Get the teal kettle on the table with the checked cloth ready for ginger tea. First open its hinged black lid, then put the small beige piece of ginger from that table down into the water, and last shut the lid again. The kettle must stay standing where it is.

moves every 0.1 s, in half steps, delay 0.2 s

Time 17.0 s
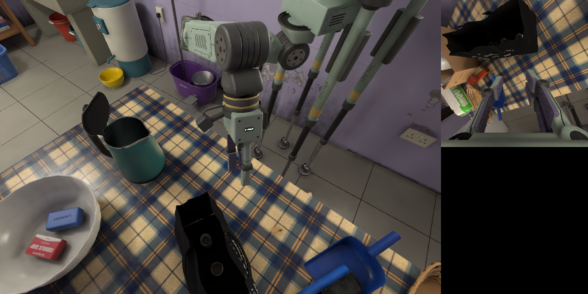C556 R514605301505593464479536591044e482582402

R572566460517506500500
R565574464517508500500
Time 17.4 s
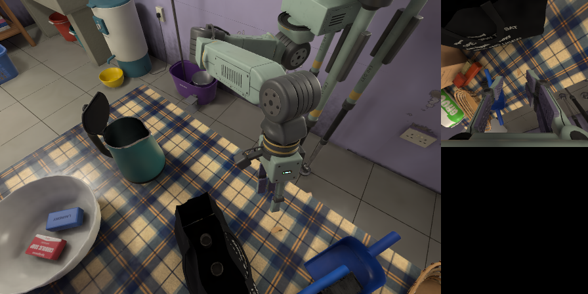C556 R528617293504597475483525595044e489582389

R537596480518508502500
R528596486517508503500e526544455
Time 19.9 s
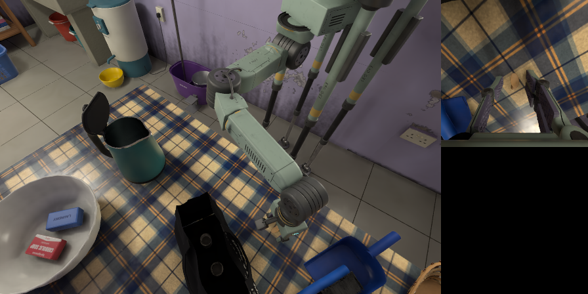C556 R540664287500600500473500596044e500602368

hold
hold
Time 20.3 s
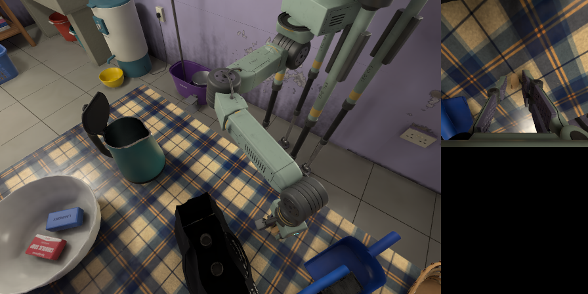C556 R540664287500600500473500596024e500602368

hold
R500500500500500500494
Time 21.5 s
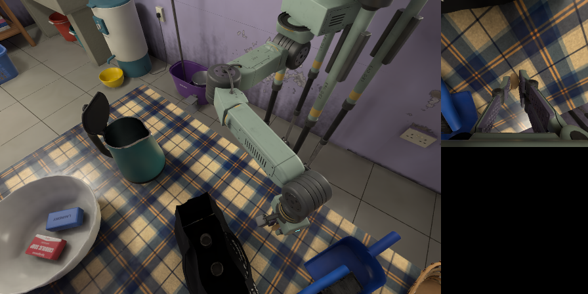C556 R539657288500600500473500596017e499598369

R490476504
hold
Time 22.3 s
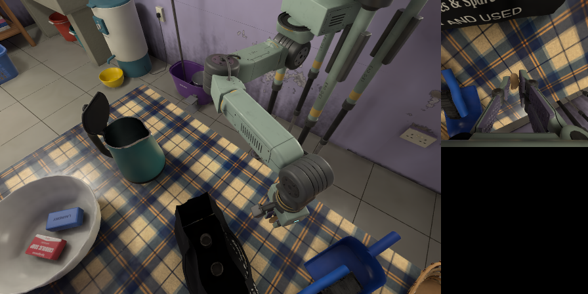C556 R535646291499600500471500596017e497592373

R436456560497474503500
R429456562499474504500e458486569
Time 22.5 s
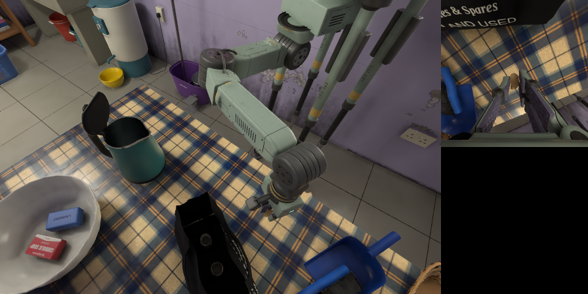C556 R529641296498600498462501592017e491589381

R427456557500476506500e464490566
R426458556500476506500
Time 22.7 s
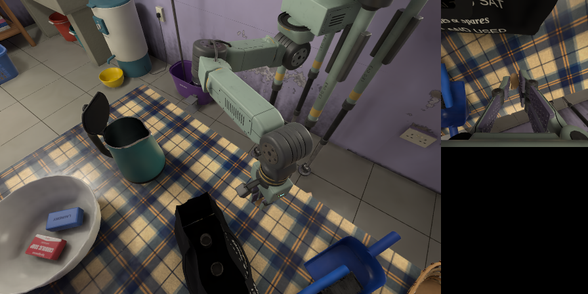C556 R522636303497600496452502588017e486588390

R423460556499476504500
R420460553499476504500
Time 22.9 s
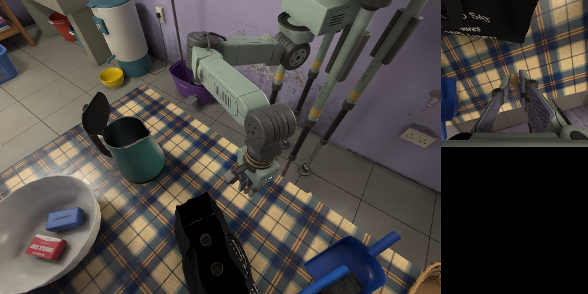C556 R516633308496600495446502584017e484587393

R418464550500476506500
R415466547500474506500
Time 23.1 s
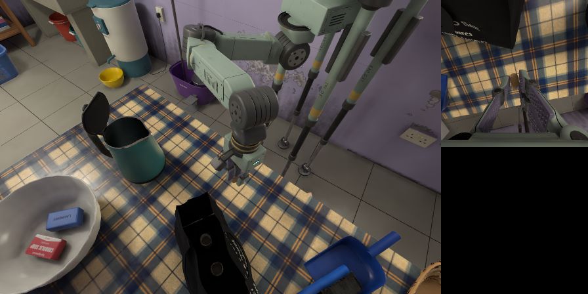C556 R505627316494600493437502578017e480585405

R413466546500474506500
R411466546500476506500
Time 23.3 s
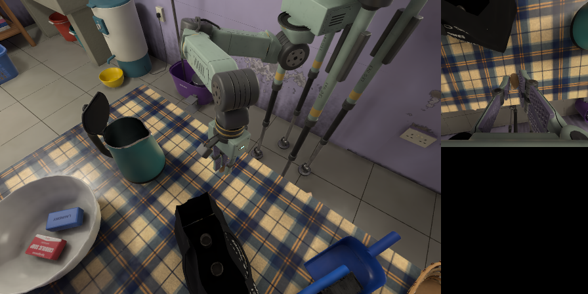C556 R496623321493599492430501571017e478585412

R412470542499476507500
R409472539499476507500
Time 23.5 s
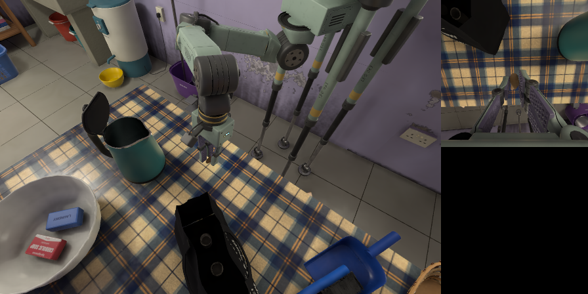C556 R486619326492599491423499564017e477584418

R405474540500474506500e498490547
R405474537500474506500e504478544
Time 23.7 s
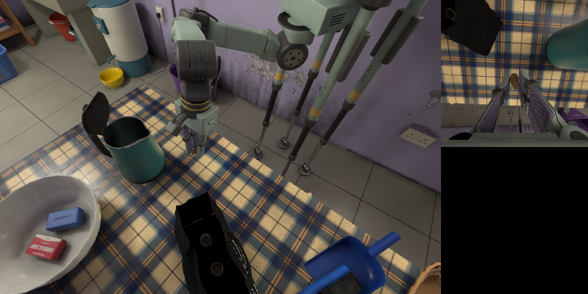C556 R477616331491599490418498557017e476584424

R408476535500476508500
R408478532500476508500
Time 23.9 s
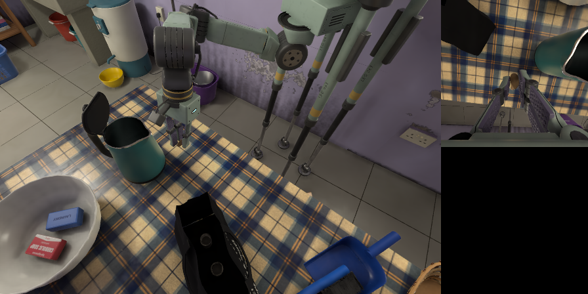C556 R469614334490599489414497551017e476583426

R404480530500476508500
R406482528500476508500
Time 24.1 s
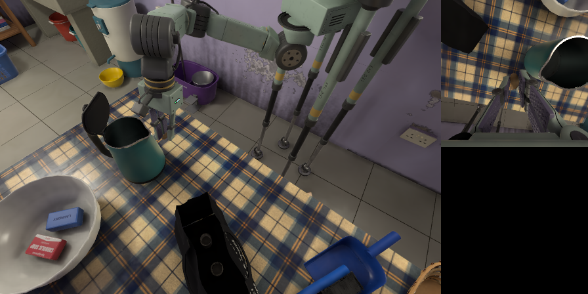C556 R459611338489599488410495542017e476581430

R419486523500476508500
R433490518501478507500
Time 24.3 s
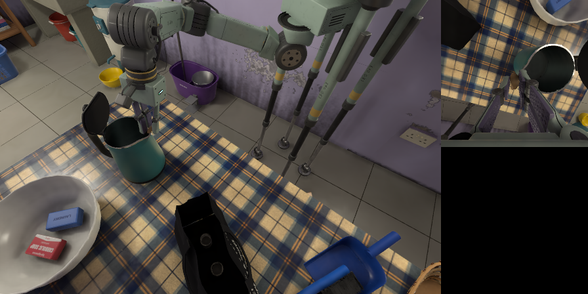C556 R448609342488598487406493534017e476581431

R453494512500482506500
R470494507500488503500
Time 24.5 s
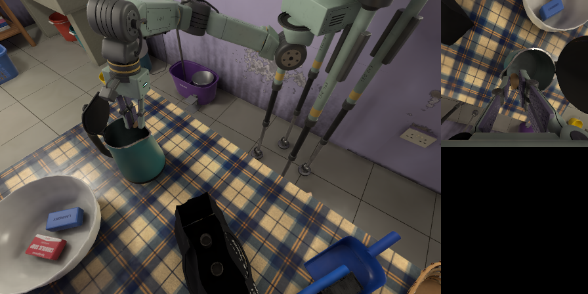C556 R437607345486598485403490523017e476581431

R484496504500496503500
R493498501
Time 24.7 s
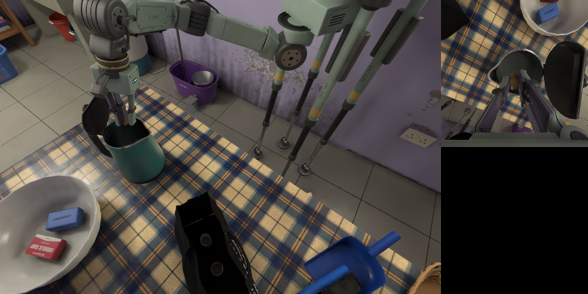C556 R434607346486598485402489518017e476581431

R497500500
hold
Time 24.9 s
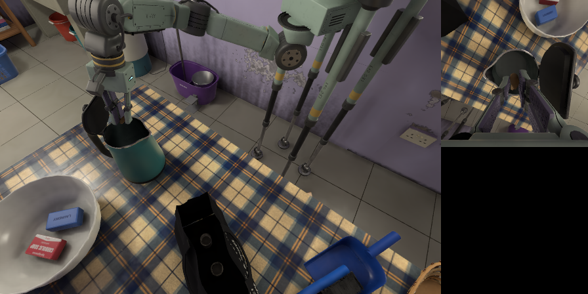C556 R432606346485598484402488516017e476581431

hold
R497522497499498499500
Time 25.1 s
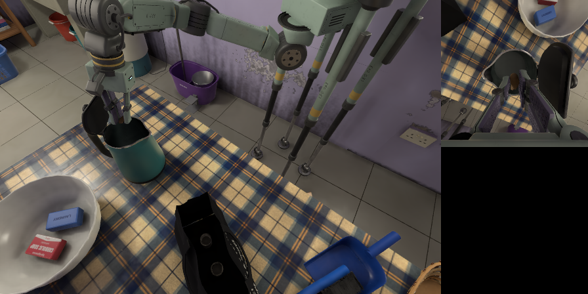C556 R431606347485598485402487516017e476581431

R493546493496498499500
R489574489
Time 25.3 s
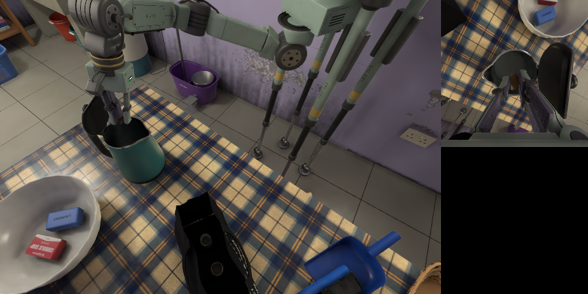C556 R431607346485598484402488516017e476582431

R487590484
R485600482
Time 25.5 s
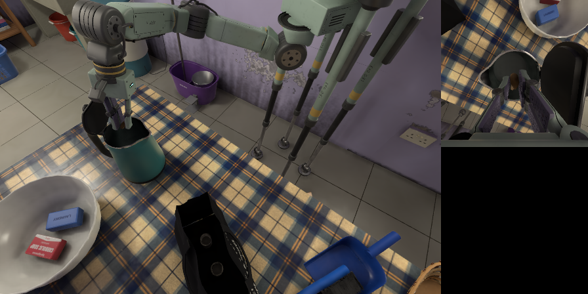C556 R430613346485597483402488516017e476584432

R486600480
R487592484
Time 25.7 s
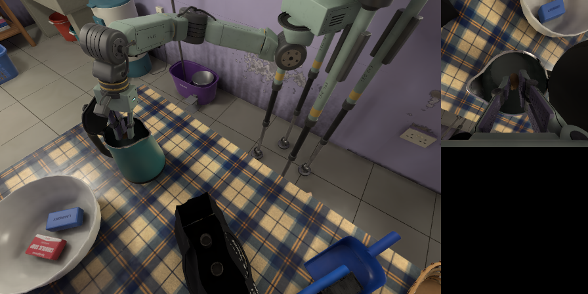C556 R429623344486597483402488516017e474589433

R489580486
R490564487
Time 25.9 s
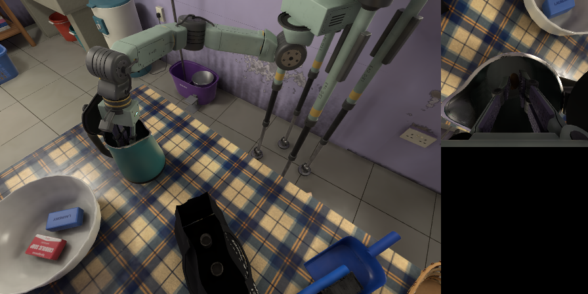C556 R427636341486598483402488516017e473597432

R493550490
R494534494
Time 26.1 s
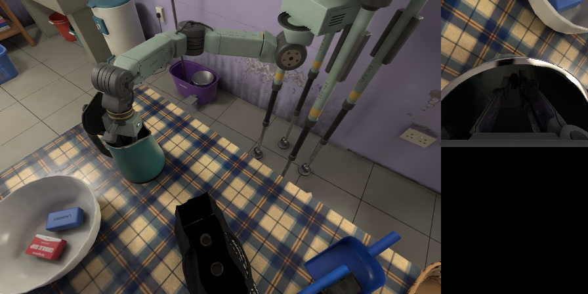C556 R426644340486597483402488516017e472600431

R497522497
R499510499
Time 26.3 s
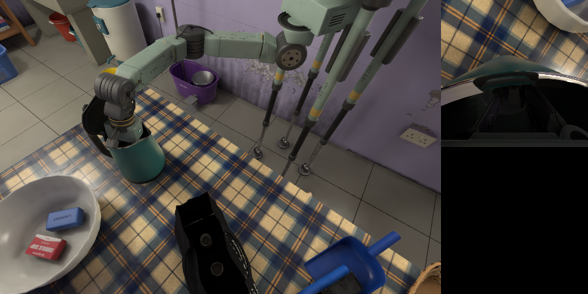C556 R425647339486597483402488516017e472601431

hold
hold
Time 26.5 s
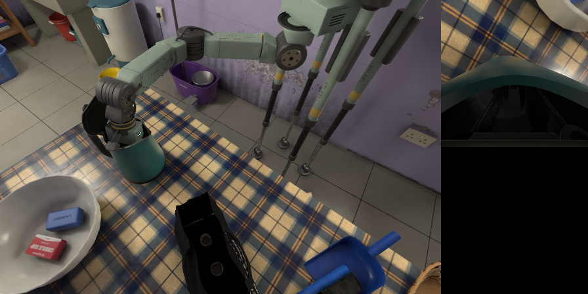C556 R425649339486597483402488516017e472603430

R500500500499500499510
R500500500499500499509
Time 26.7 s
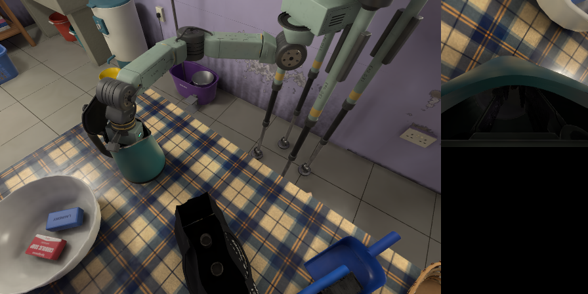C556 R425649339485597483402488516017e472603430

hold
hold
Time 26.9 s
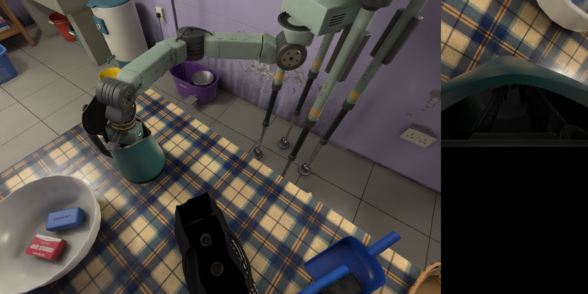C556 R425649339486597482402489516021e472603431

hold
hold
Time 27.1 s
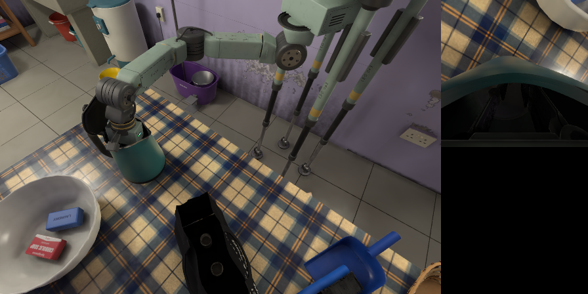C556 R425649339486597482402489516026e472603431

R503482503500500500509
R506460506
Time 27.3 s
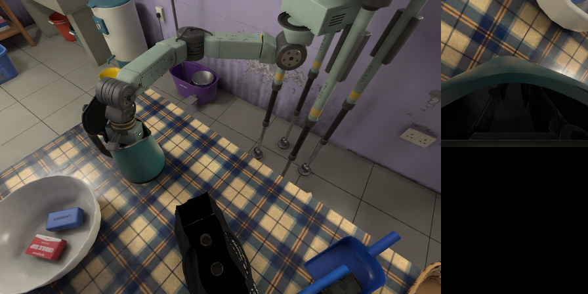C556 R425649339486597482402489516026e472603431

R508438511e503478509
R511424514
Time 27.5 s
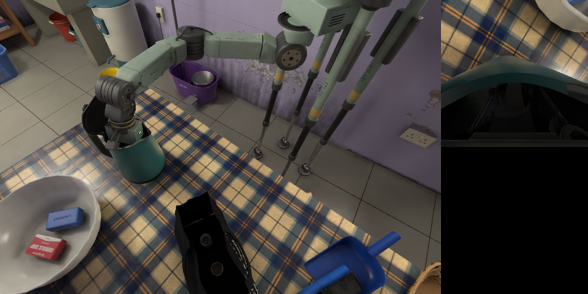C556 R425647339486597482402489516030e472603431

R514406517
R515396518
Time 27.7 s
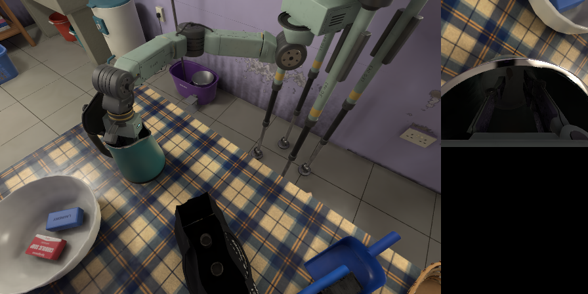C556 R426640341486597482402489516035e472600431

R517400520497502500500
R515416521493504496500
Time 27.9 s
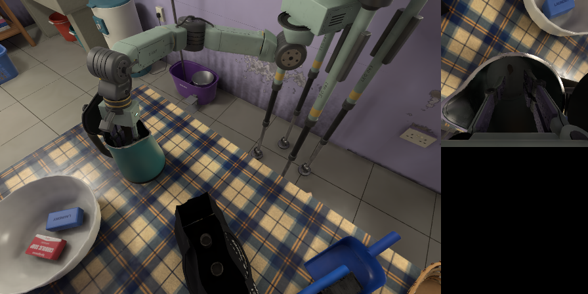C556 R428629343486597482402489516035e473595432

R515428521483510491500
R514440520476514487500
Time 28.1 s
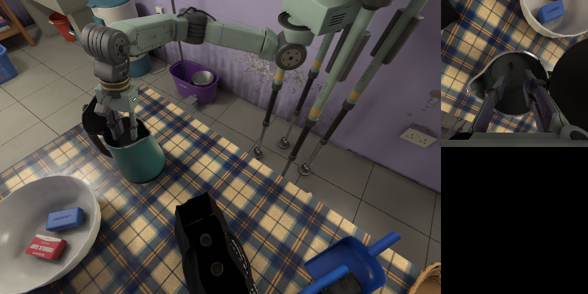C556 R430618345486597480402489517035e474590434

R515444521472516486500
R517444523470518484500
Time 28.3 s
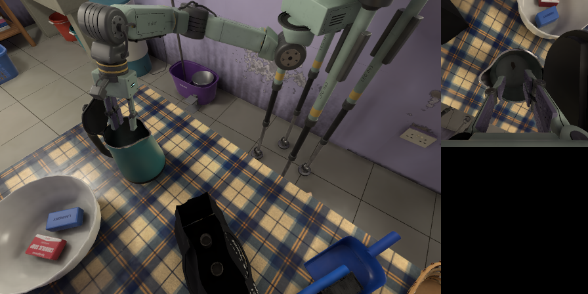C556 R431611347488596474403494522035e475587437

R518446524470518481500
R517448526472516480500
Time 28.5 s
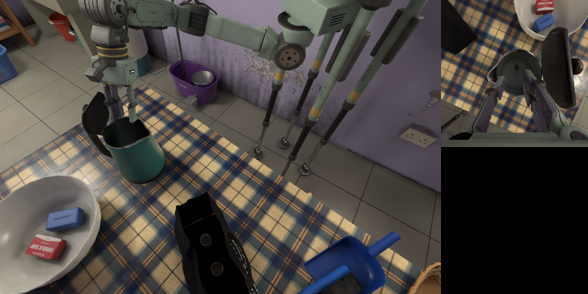C556 R433605349491593464404502528035e475587442

R513448530472516480500
R504450533472516480500
